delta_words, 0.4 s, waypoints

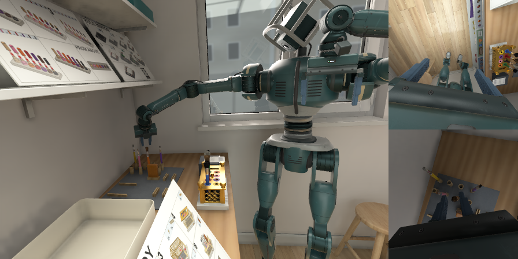R -285 325 1055, -17 87 47, 94 0 34, 28. L 377 85 579, 0 100 0, -84 0 54, 110. Base. Camera 517, -2 24 97, 100 6 0

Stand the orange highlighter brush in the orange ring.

R down 80 near 1 B500500500
